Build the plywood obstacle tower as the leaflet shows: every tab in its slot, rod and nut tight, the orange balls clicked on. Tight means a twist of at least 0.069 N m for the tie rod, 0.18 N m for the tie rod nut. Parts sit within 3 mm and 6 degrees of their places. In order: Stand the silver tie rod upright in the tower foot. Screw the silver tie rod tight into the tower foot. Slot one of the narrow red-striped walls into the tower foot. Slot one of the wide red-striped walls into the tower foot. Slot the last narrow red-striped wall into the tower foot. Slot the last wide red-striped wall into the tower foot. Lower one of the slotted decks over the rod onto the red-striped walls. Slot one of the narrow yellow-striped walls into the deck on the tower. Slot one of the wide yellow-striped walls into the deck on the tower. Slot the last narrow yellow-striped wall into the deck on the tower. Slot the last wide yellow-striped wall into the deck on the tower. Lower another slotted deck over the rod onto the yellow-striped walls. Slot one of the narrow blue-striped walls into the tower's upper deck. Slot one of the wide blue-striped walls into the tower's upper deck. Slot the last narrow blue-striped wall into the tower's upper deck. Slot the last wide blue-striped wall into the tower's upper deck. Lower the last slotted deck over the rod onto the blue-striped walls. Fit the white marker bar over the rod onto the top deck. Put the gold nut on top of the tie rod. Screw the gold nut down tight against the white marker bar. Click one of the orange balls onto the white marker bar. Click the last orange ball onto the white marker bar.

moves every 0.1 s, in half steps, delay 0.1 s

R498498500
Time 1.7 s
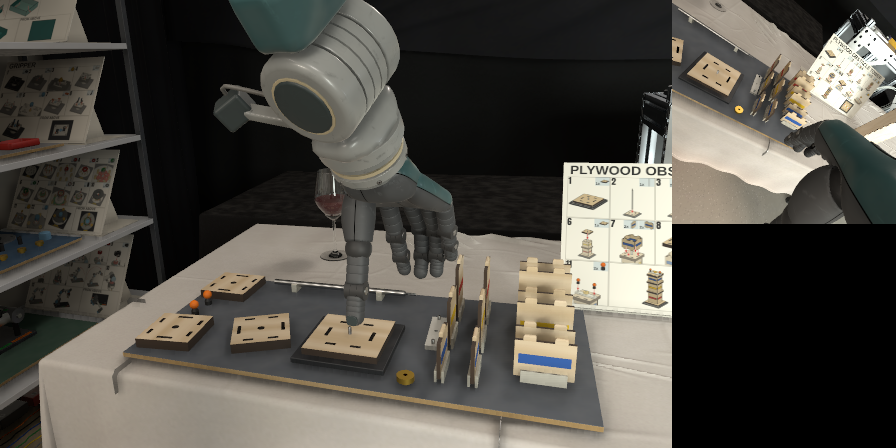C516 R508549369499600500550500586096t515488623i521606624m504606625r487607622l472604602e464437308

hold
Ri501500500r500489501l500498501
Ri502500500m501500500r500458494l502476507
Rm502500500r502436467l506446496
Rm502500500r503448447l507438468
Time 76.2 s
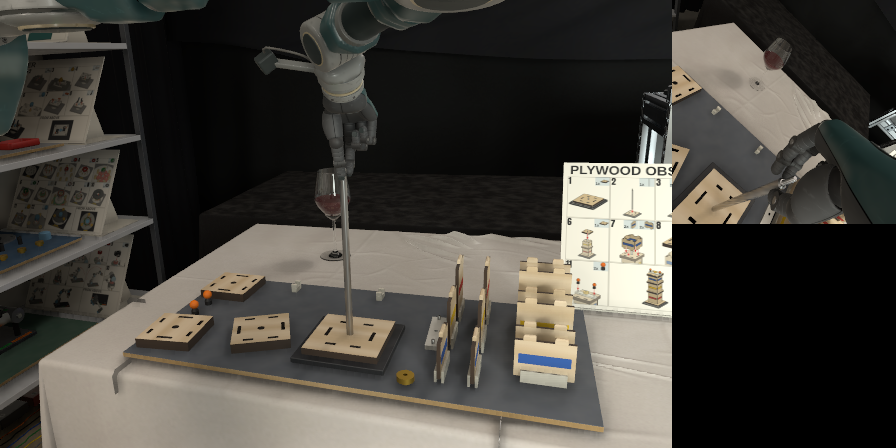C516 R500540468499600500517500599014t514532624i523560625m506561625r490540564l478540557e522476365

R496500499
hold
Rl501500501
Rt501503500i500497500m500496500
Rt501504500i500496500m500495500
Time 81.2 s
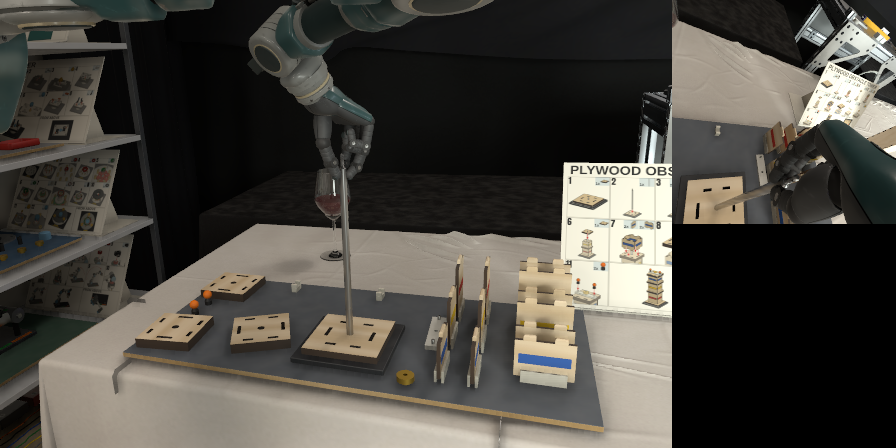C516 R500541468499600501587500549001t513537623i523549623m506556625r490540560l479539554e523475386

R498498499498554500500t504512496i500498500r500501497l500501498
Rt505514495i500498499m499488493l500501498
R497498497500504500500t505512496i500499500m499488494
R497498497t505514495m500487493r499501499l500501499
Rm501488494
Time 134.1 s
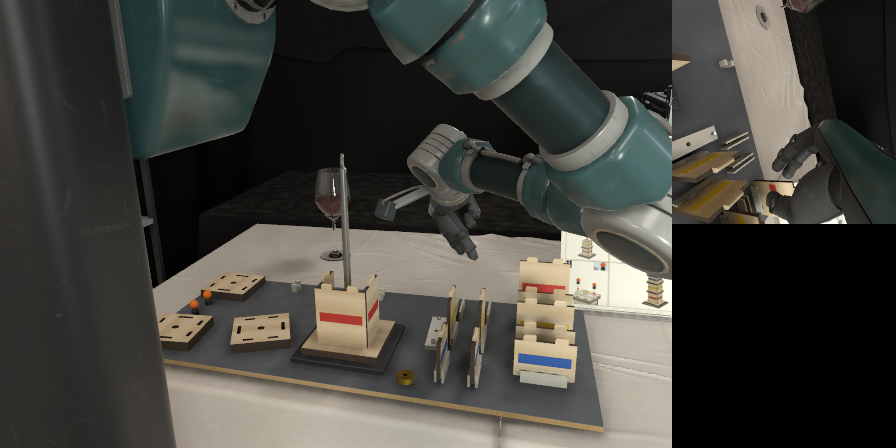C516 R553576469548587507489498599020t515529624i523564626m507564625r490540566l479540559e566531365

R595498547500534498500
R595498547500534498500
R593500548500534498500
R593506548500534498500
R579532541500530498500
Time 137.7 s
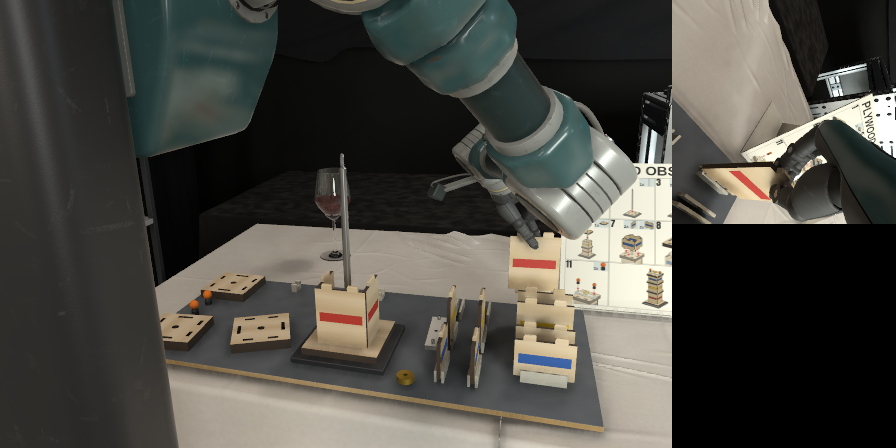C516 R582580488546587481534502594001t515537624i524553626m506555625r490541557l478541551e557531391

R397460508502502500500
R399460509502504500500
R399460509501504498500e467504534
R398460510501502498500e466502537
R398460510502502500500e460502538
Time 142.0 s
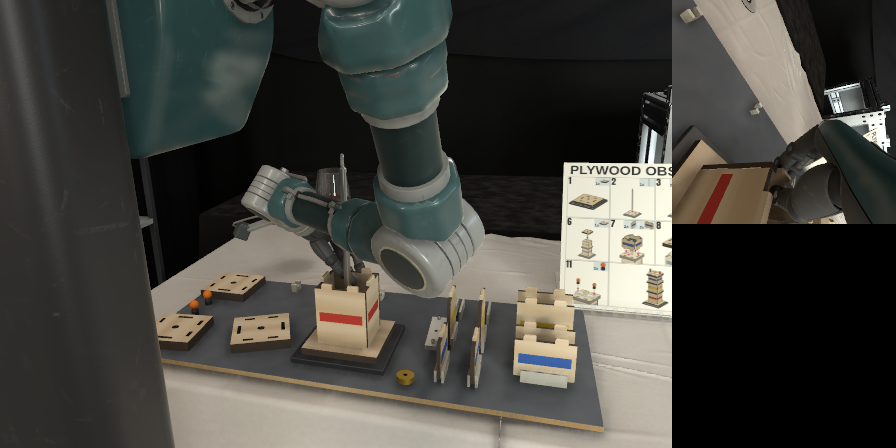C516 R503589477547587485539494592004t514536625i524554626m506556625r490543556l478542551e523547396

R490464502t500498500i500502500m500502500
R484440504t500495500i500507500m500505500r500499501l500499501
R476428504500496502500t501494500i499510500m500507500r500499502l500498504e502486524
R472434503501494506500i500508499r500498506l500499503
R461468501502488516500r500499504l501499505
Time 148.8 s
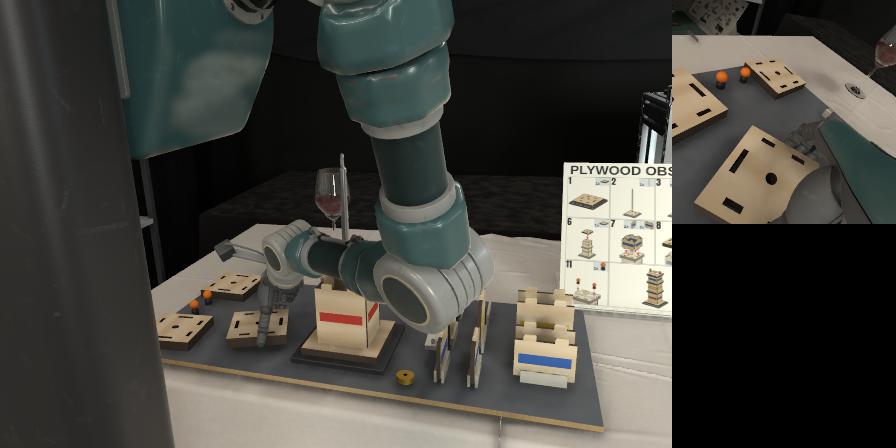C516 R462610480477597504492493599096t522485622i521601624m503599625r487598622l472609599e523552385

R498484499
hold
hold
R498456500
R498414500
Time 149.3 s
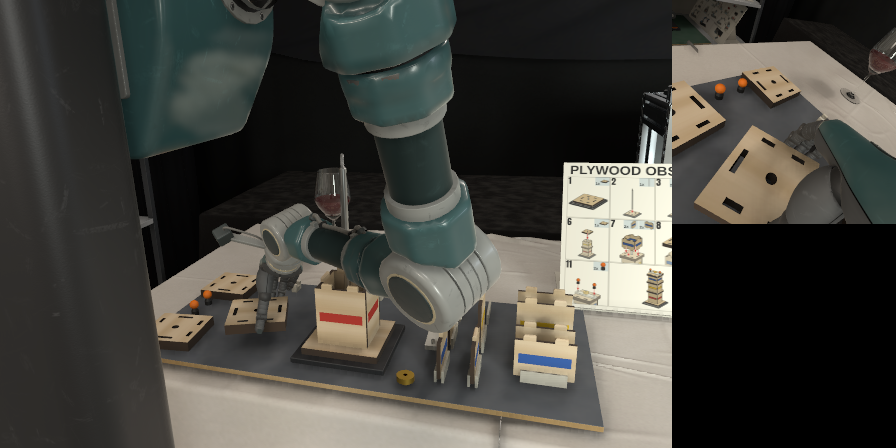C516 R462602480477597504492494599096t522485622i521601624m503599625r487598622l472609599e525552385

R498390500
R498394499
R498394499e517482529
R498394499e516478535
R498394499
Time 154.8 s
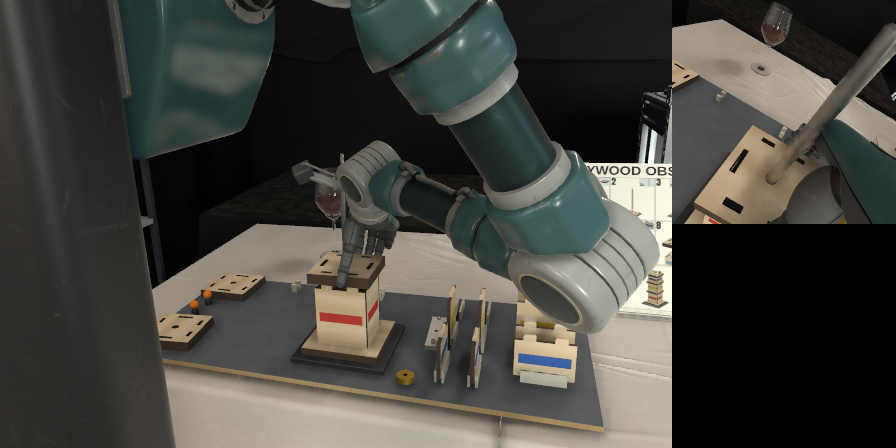C516 R504581467480597513528493596096t522485622i520601624m503599625r486598622l472610598e552544367

R498508499
R498512499
R498512499
R498506500
hold
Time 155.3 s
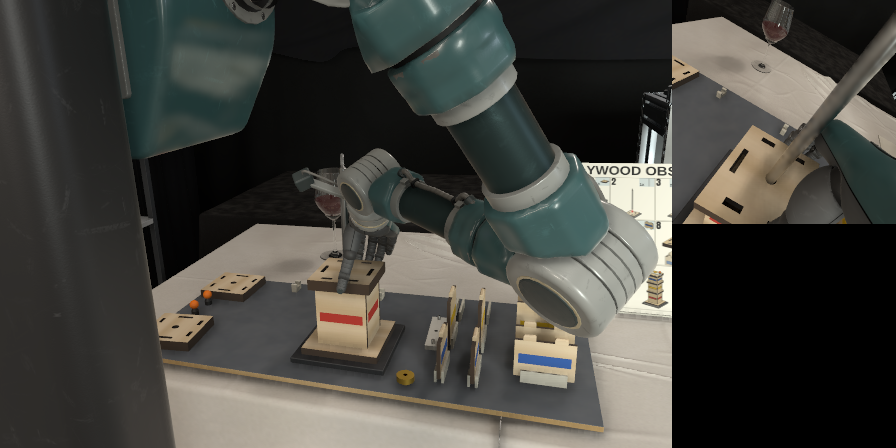C516 R504584467480597513528494596096t522485622i520601624m503599625r486598622l472610598e551545366

hold
R498502499t497512503i500495501m500493500r501492501l500501499
Rt499500500i500500501m500499500r500500501l500501500
Rt500499500i500501500m500501500r500501500l500501499
Rt500499500i500501500m500501500r500501500l500501500
Rt500499500i500502499m500502500r500502500l500503498
Rt500499500i500503500m500503500r500503500l500503497
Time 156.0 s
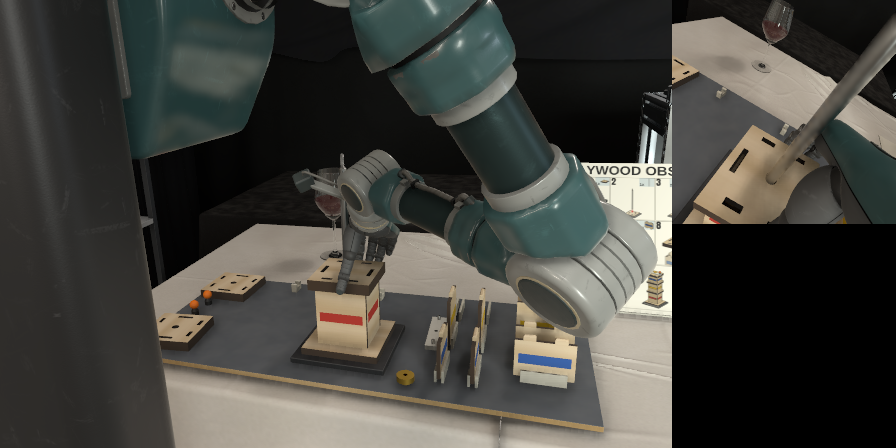C516 R504584467480597512528494596096t523482621i520602624m503601624r487600622l472610598e551545366

Rt496497498i500509498m501509499r500509499l500505496
Rt495492494i500511495m501513496r501512496l500507493
Rt495493494i501510494m501513494r501509496
Rt496498498m500508496r501509495
Rm500503498r500506496l499503497
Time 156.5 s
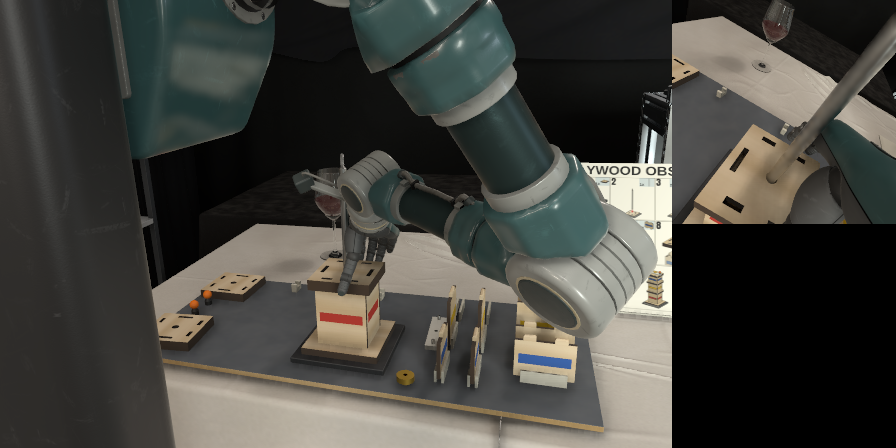C516 R504584467480597512528494596096t518475616i521613620m504614621r487611619l472616594e551545366

Rt500502501i500501500l499501499
Rt499501500l499500500
R498498499l500499501
R498496499i500499500l500499501
R498494499
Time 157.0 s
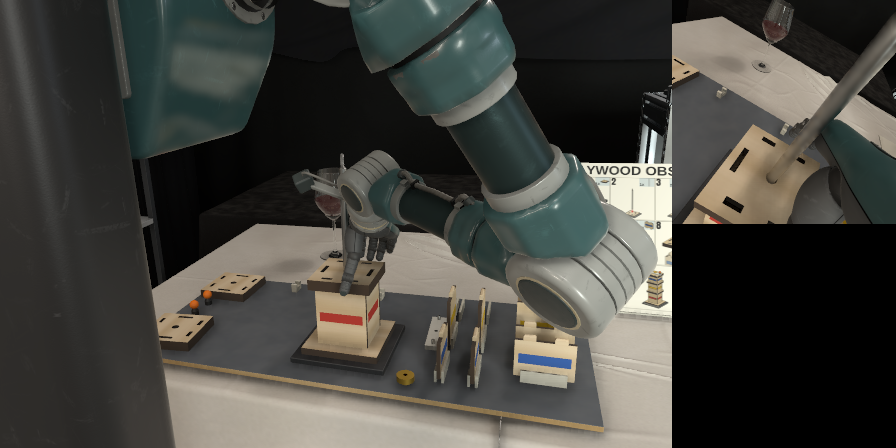C516 R504584467480597513528493596096t515477617i521617618m504617619r487617615l472614595e551545366

R500478500
R504456499
R519444493
R542448486
R546462485
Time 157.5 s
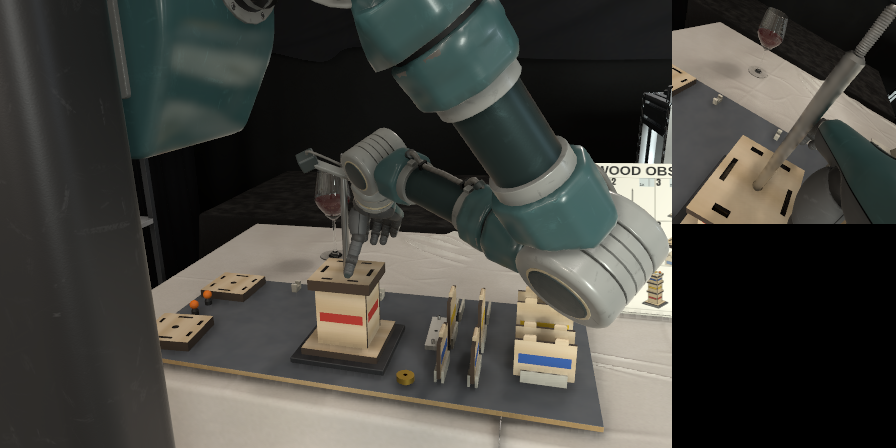C516 R509574466480597513528493596096t515477617i521616618m504617619r487617615l472614595e556541366

R525480492
R503494497
hold
hold
hold
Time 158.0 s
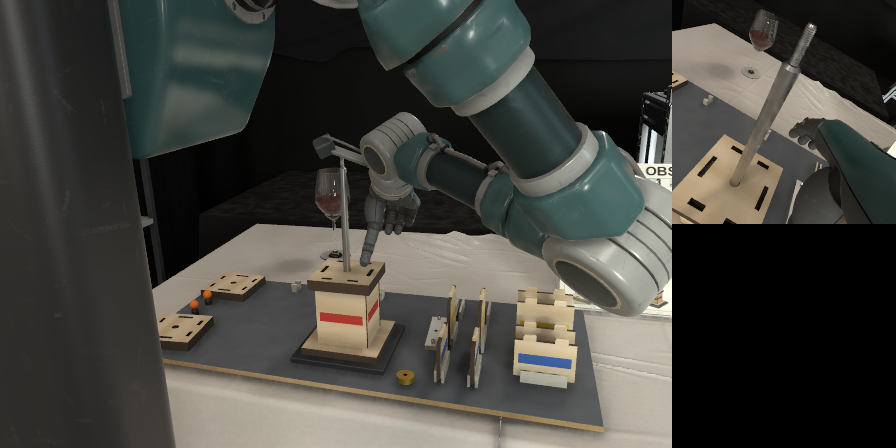C516 R512571465480597513528493596096t515477617i521616618m504617619r487617615l472614595e558539365

hold
Rt500501501i500499501r500498501
Rt500504503i501496504m501497502r499482503l500492505
Rt500508505i502492505m502493504r501439491l503462512
Rt500509505i502490505m502491505r502427463l506432493
Rm502492504r502448452l507436463
Rt500504502r502480464l505464455
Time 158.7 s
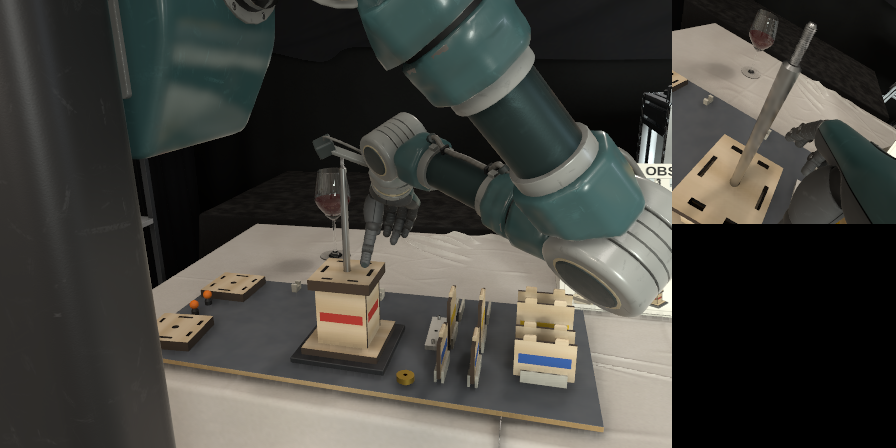C516 R512571465480597513528493596096t515484621i523609623m505611623r488559607l474575607e558539364

Rr501497486l502492472
Rr501499496
Rl501500498
Rr500500498l500500498
Rt500506501i500496501m500497500r500500496l500501497
R506504499502490491500t500512501i500488501m500492500
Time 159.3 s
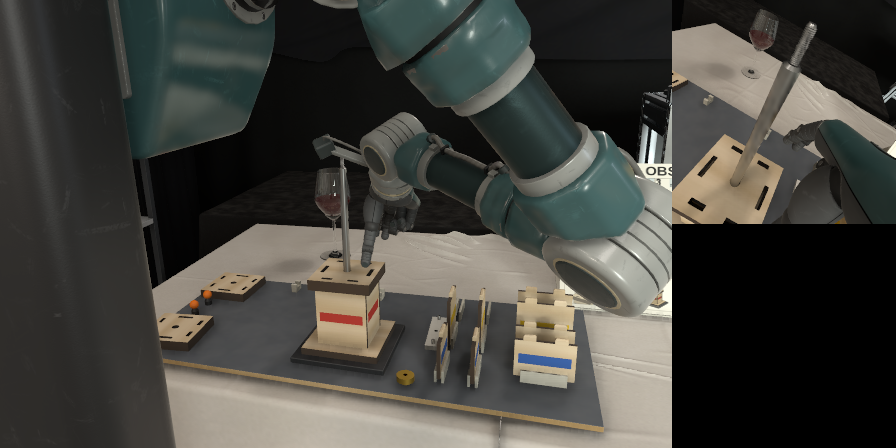C516 R512571465480597513528493596096t515488623i523606624m507606625r490540569l479539562e558539364

R514510499506478482500t500516501i500484501m500487500
R520514499509472477500t500513500i500486500m500487500
R522514497511470477500t500513500i500488500m500487500
R520514497511468477500t500514500i500487500m500488500e532468488
R520514497511468477500t500514500i500487500m500488500
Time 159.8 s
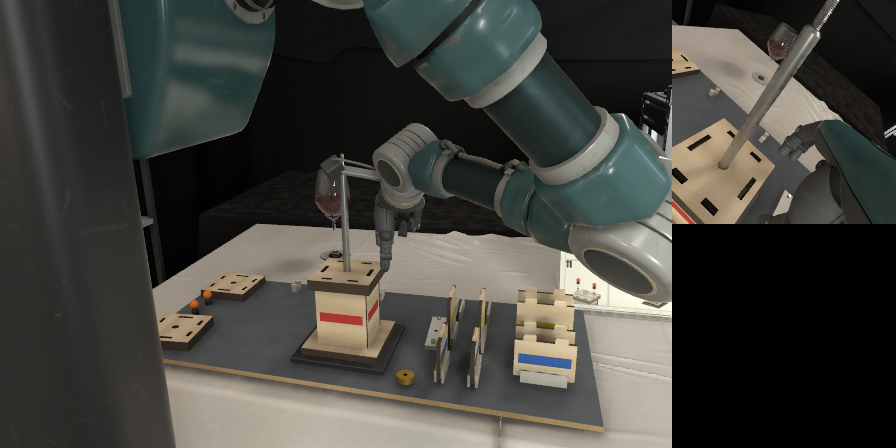C516 R517574465493598516505484599063t515508624i523585625m506588625r490540566l479539560e563535362

R520514499511470477500t500512500i500488500m500488500
R520514497509470477500t500510500i500488500m500488500
R520514497509470477500t500509500i500490500m500488500
R520514497511470477500t500508500i500496500m500489500
R520514497511470479500t500502500i500497500m500496500
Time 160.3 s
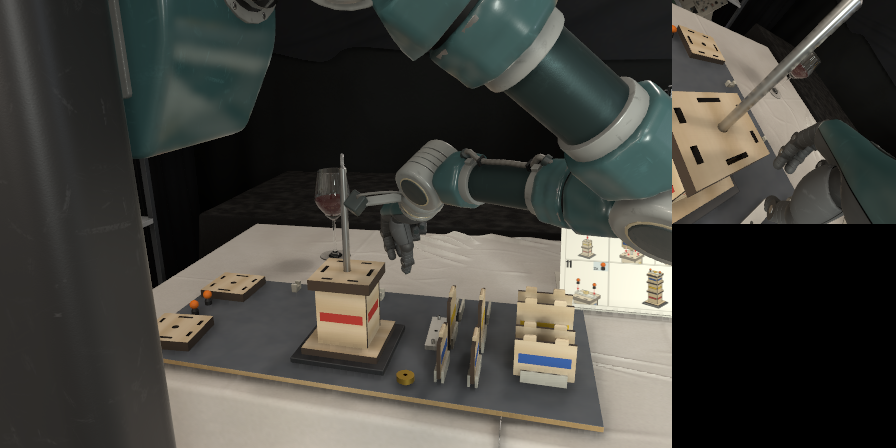C516 R524578465508596525474478594027t515526624i523566625m506569625r490540566l479539560e570528360

R522514497511468477500i501500500
R522516497511470477500t500504498i500496499m500498499r500500499l500500499
R522516497509470477500t500501500i500499500m500499500r500501500l500499500
R520514497509470477500t500504500i500498500m500498500
R522514497511468477500t501511498i499495499m500495499r500501498l500500498
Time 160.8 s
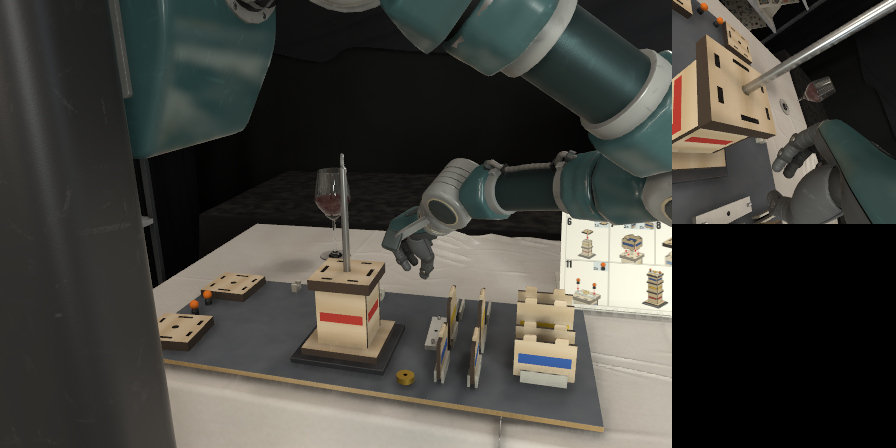C516 R530582465519591538445478580020t515529624i524564625m506565625r490540566l479539559e574521359

R521516495511468477500t500499500i500500501m500500501r499500500l501500500
R522516497511470477500t500497501i500502501m500500501r500499500
R522514497509470477500m500502501l500500501
R522516497509470477500
R522514497509470477500
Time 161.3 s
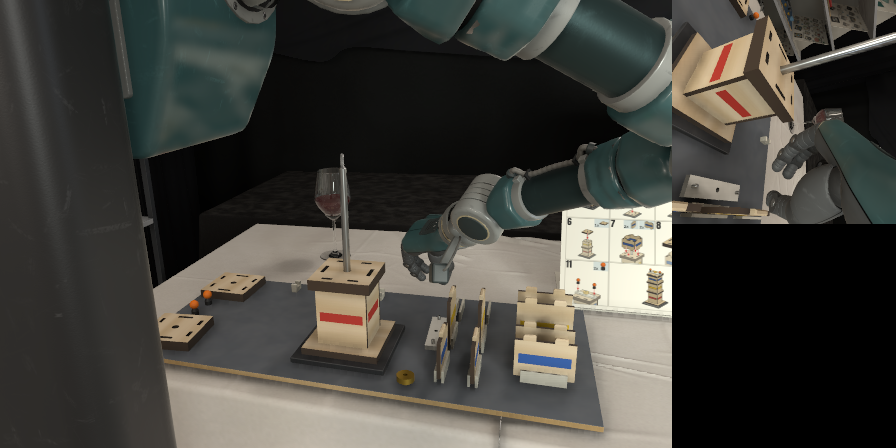C516 R536586465524582552421485559020t515529625i523564626m506564625r490540566l479539559e579514361

R524516496509470477500
R524514496511470477500
R522516497511470479500
R514510497507478484500
R506504499
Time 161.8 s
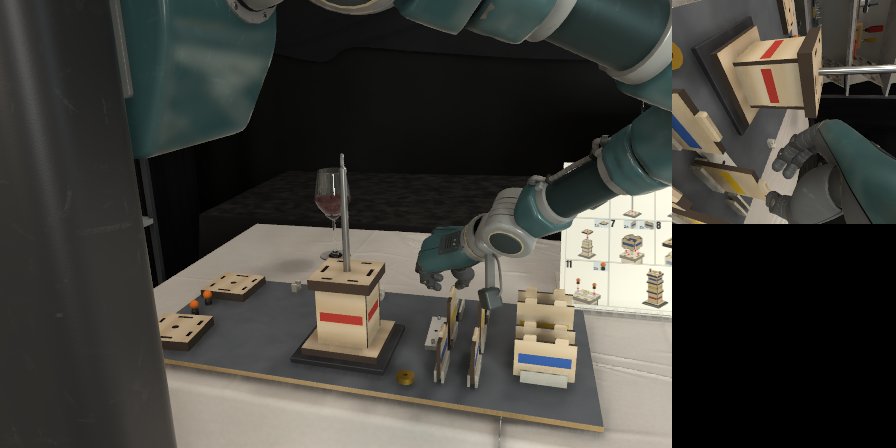C516 R543590465523571566406498535020t515529625i523565626m506564625r490540566l478539559e582507365

R498500499
hold
hold
hold
R498516499t500506500i500494500m500495500
R498534499t500507500i500493500
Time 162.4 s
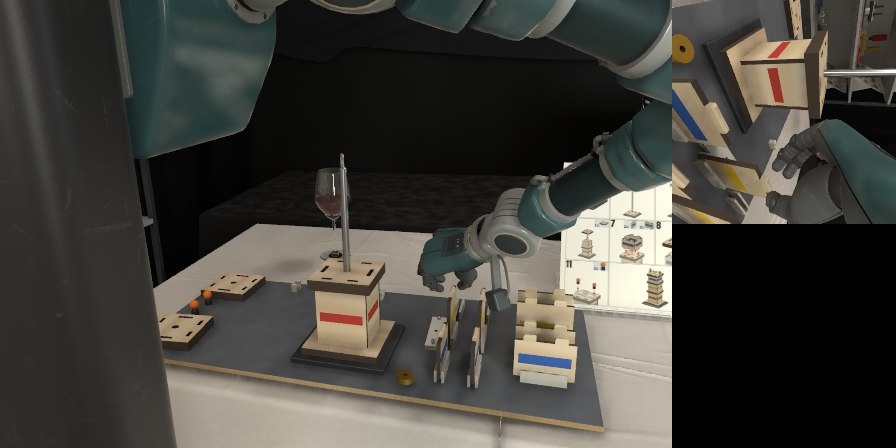C516 R543590465523571567406500533020t515529625i523564626m506564625r490540566l478539559e582505366

R496544499i500493500m500495500
R498540500t500506500i500493500m500494500
R498524499t500505500i500493500m500495500
Rt500505500i500493499m500494500
Rt500501500i500497499m500494500
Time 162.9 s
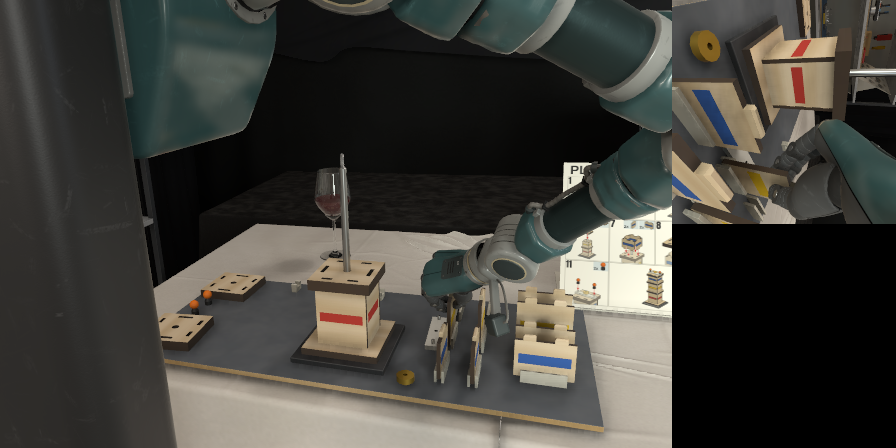C516 R543599465523571567406499533004t515537625i524555627m507556626r490540566l478539559e579512367

R498500499t500507498i499495498m500498499
Rt501512496i498494498m499498498r500501498l500500498
R498496499t502516494i498493497m499497497r500500497l501500497
R498478499i498492497
R498460499t502513495m500495497r500500497l501501497
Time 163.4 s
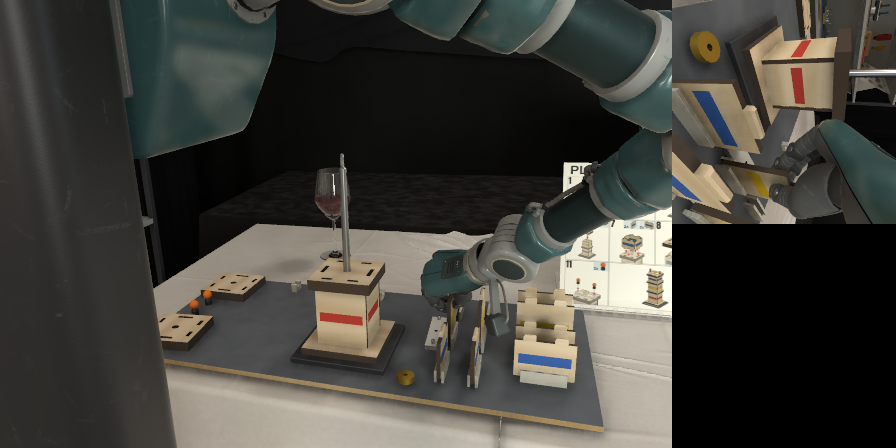C516 R543599465523571567406499533001t515538625i524554626m506555626r490540564l479539557e579512367

R498450499r500500497
R498450499
R498468499r500500497l500500498
hold
hold
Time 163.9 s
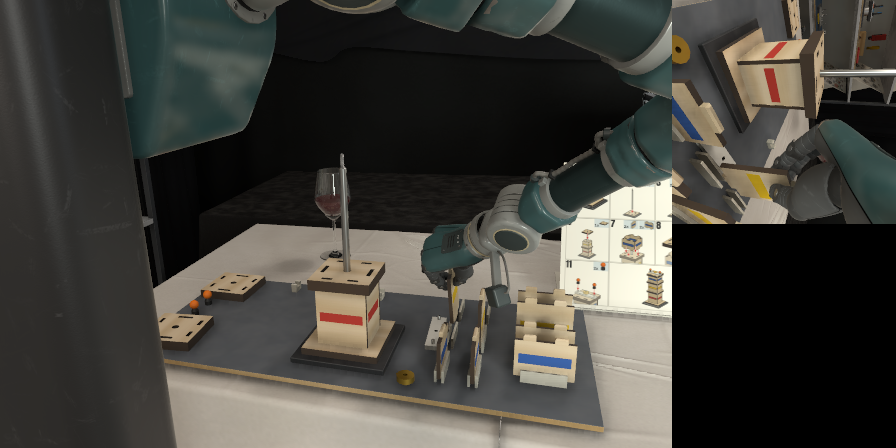C516 R543589465523571567406500533001t515538624i524554626m507555625r490540560l479540554e583504366

R498498500r500501498l500501498
R498492500
R496458499
R489422498r499501499l500501499
R472408494500500502500
R453416491
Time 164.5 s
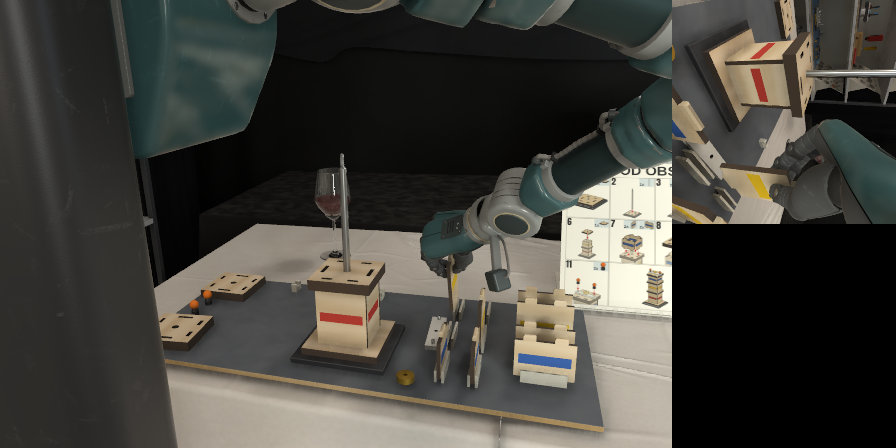C516 R542581465523571567406500533001t515538624i524554626m507555625r490541557l478541552e585498366

R432434489501500504500r500501499
R417450489501500506500
R406462485501500506500
R406466485501500506500
R406480485501500506500
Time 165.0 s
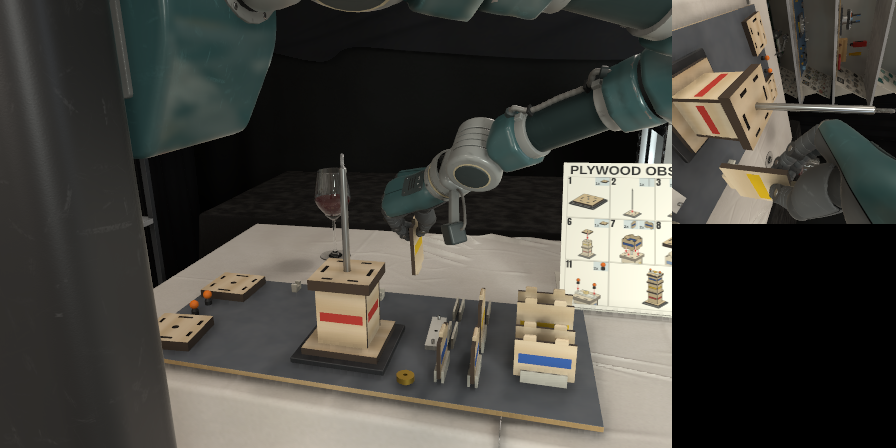C516 R525564462521571567406496533001t515538624i524554626m507555625r490542556l478542551e585496365

R415492487501502506500
R447500492
R479500497
hold
hold
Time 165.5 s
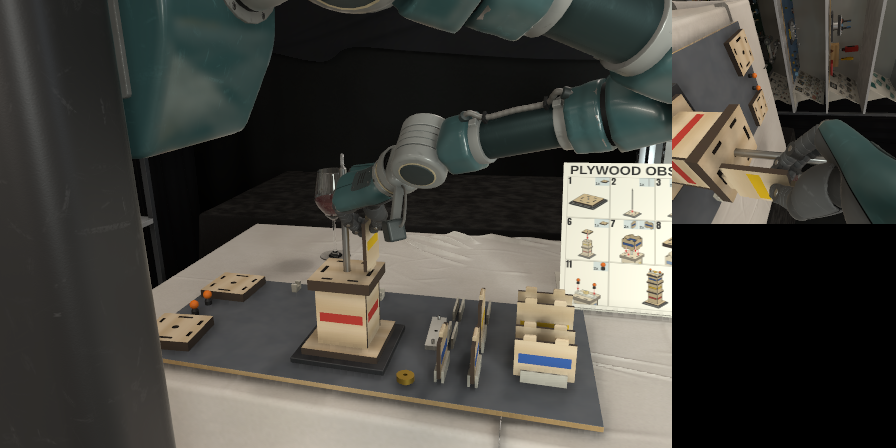C516 R509562460519571567406492535001t515538624i524554626m507555625r490542556l478542551e582505368

R496502499
R492506500
R492506500
R496506499
R498506499
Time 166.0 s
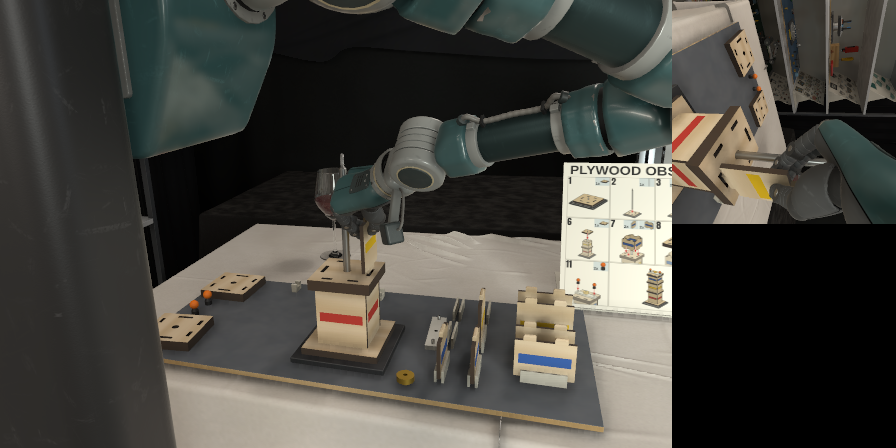C516 R508563460519571568406492534001t515538624i524554626m507555625r490542556l478542551e582506369

R498508499
R498512499
R498514499
hold
hold
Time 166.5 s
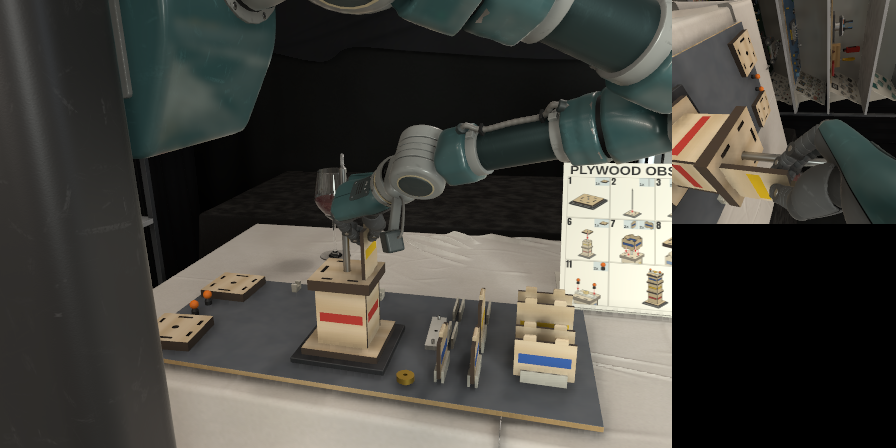C516 R508566460518571568406492534001t515538624i524554626m507555625r490542556l478542551e581507368

hold
R498500499t502506499i499496499m500497499
R498498499t501500500i500499500m500499500
R498496499t500499500i500501500m500501500
R497490497t500499500i500502500m500502500
R494470493t500499499i500503499m500503499e510476500
R493450489t500498500i500503500m500503500
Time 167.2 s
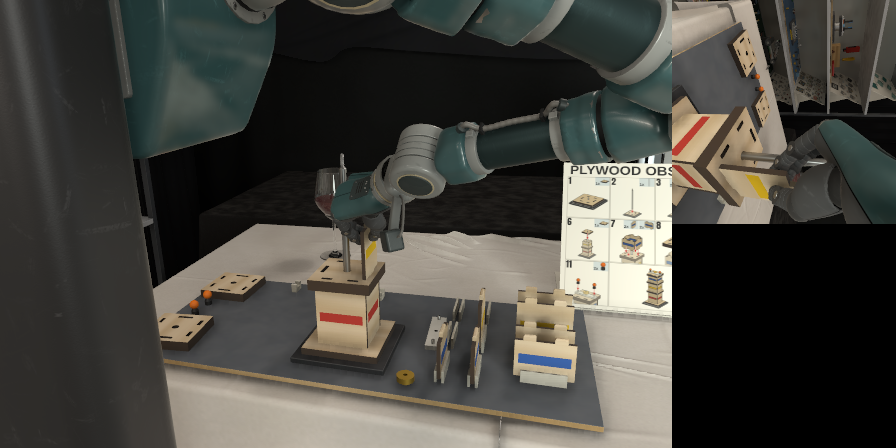C516 R508563459519571568406492534006t515536625i524556626m507557625r490542556l478542551e582506368

R493440487t500492500i499510500m500508500r500500503l501498502
R493444487t500494500i499508500m500506500r500499504l501497503
R494464491r500497505l500498505
Rr500499506
R498498499l500500503
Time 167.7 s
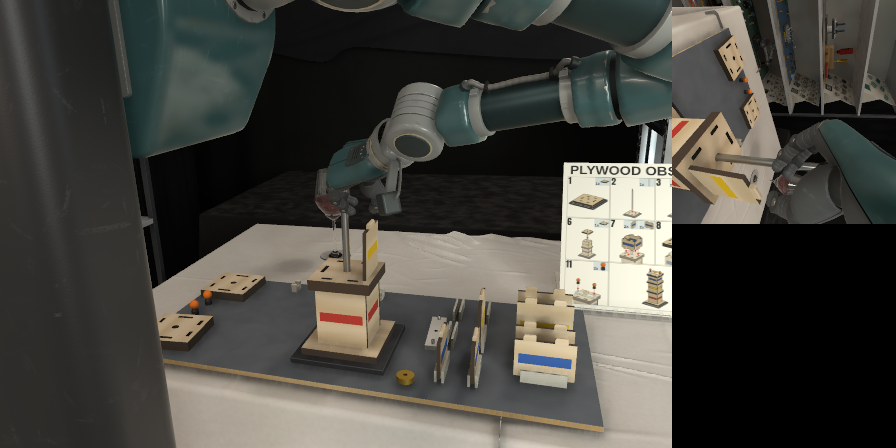C516 R507553457519571568406492534020t515530624i524564626m507564625r490540561l478539555e584500368

Rr500501503
Rr500500502l501500502
Re498512490
Rl500500502e493526481
Rr500500501e492534475
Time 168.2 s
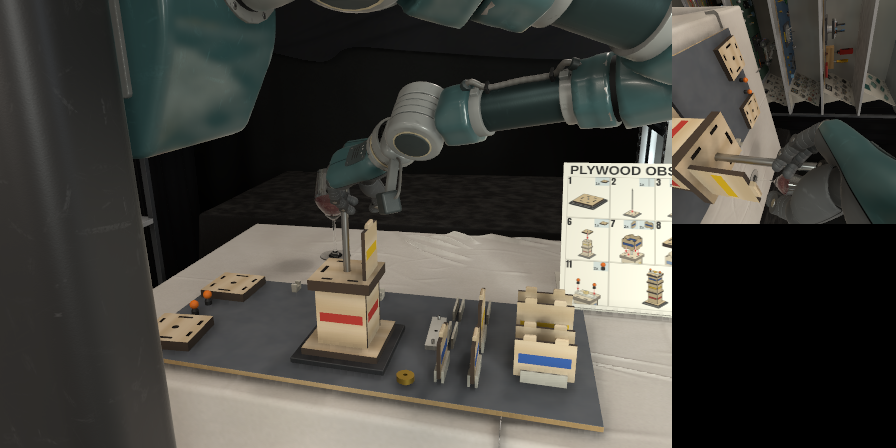C516 R507552457519571568406492534020t515529624i524564626m507564625r490540565l479539558e584501367

Rl500500501e490534476
Re488536476
Re486536477
Re484538477
R496500499e482540475
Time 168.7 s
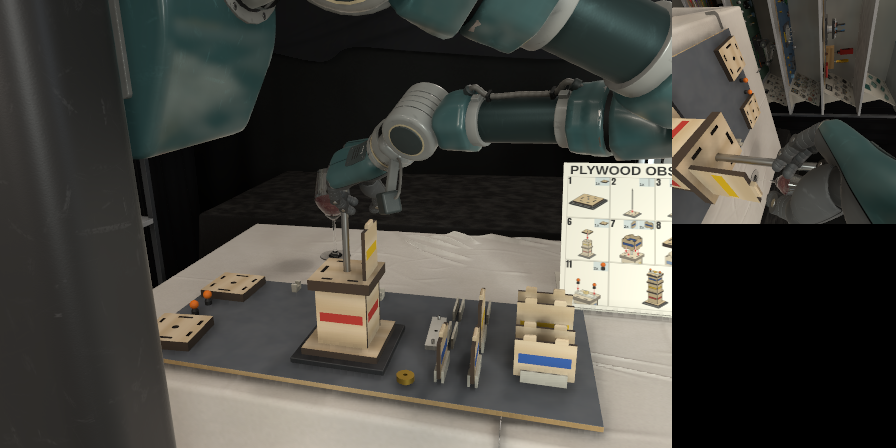C516 R507552457519571567406492534020t515529624i524564626m507564625r490540566l478539559e581510362

Re485532479
hold
hold
hold
B497503500
B490513500
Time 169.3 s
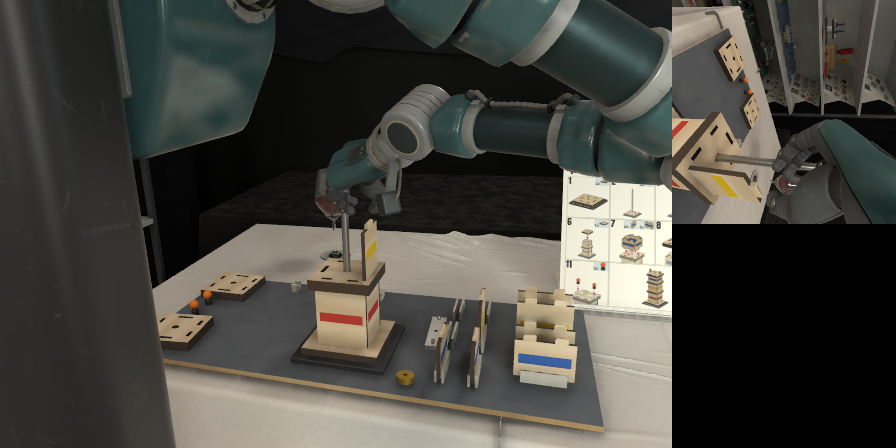C516 R507553457519571568407492535020t515529624i524564626m507564625r490540566l478539559e577516359

B481527500
B473539501
B469546501
B468547501
B470543500
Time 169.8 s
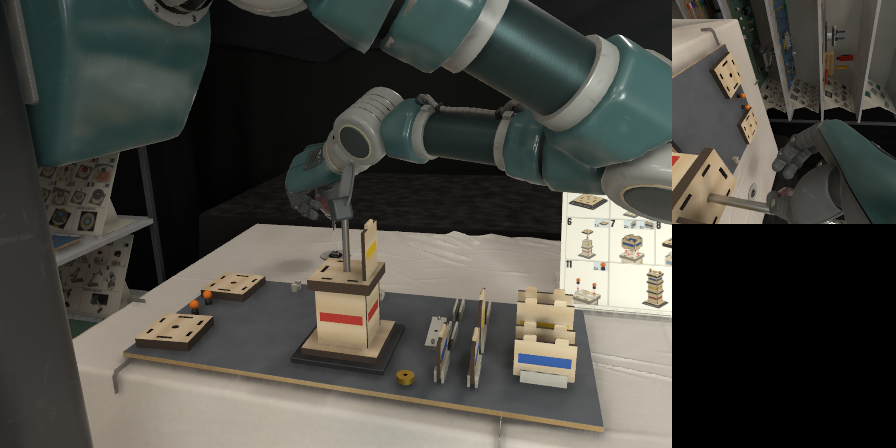C516 R490552453518571568406492534020t515529624i524564626m507564625r490540566l478539559e560517355

B476534501
R506500501500498500500 B485522501
R504500501
hold
hold
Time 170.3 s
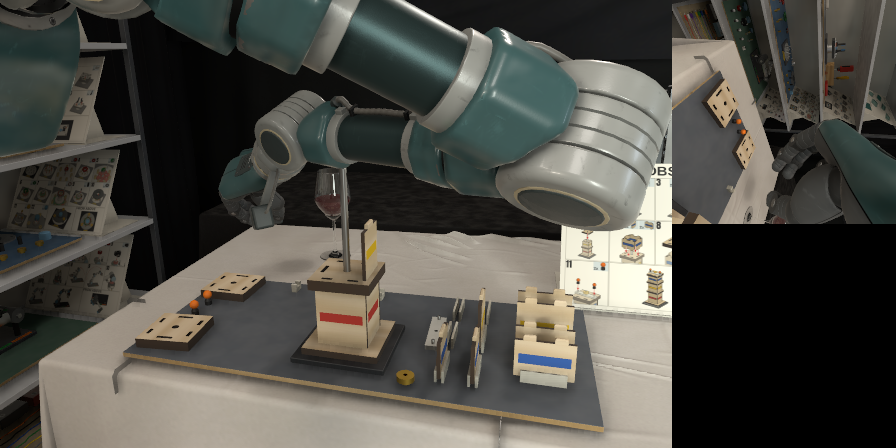C516 R471552448518571568406492533020t515529624i524564626m507564625r490540566l478539559e543516349

hold
hold
hold
hold
hold
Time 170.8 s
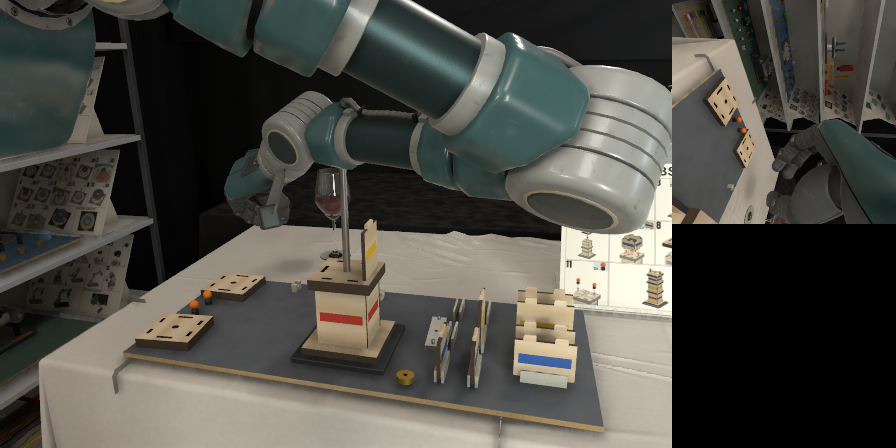C516 R472552448518571568406492533020t515529624i524564626m507564625r490540566l478539559e543516350

hold
R498500499
hold
R520498499500510500500
R560498500500526498500
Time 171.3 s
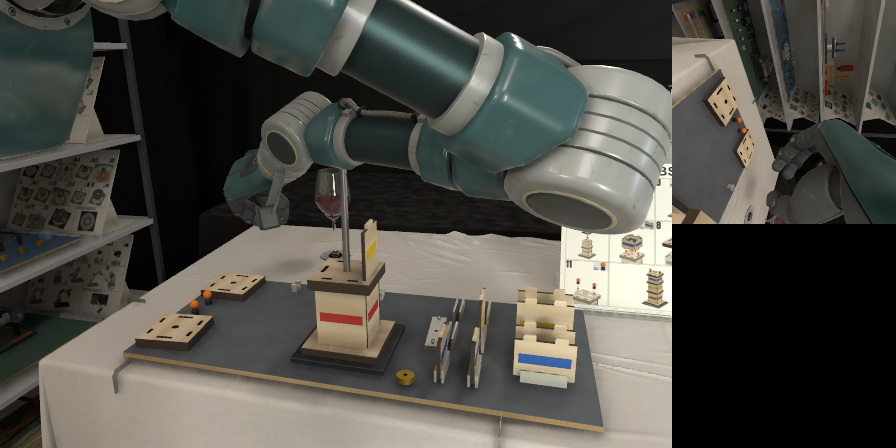C516 R473552448518571568406492534020t515529624i524564626m507564625r490540566l478539559e543516350

R588500500498536499500
R597500500498540499500
R595498502498540499500
R593498503500540498500
R594500505500540498500
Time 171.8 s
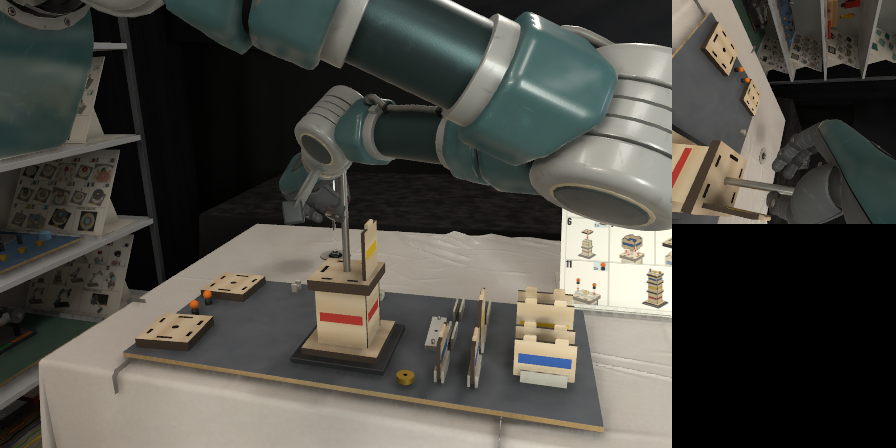C516 R497552448539572557422493562020t515529624i524564626m507564625r490540566l478539559e545513341

R593502503498540499500
R594508505497540497500
R590516506499540496500
R586524508500540498500
R584532509500540498500
